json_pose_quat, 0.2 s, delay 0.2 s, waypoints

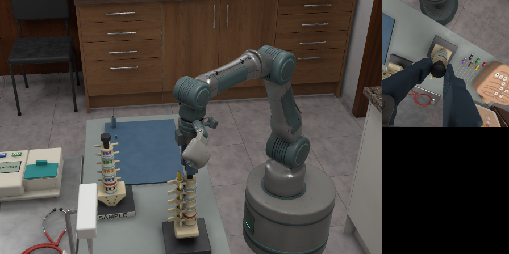R 436 326 1140, 0 0 -100, -19 98 0, 30. Base. Camera 614 1538 2044, -12 -84 -53, -99 14 0
{"arm": {"position": [0.436, 0.326, 1.140], "rotation": [0.001, -0.093, 0.996, 0.002], "gripper": 0.030}, "base": [0.000, 0.000, 0.000]}

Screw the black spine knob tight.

{"arm": {"position": [0.447, 0.323, 1.139], "rotation": [0.005, 0.330, 0.944, 0.003], "gripper": 0.021}, "base": [0.000, -0.001, 0.000]}
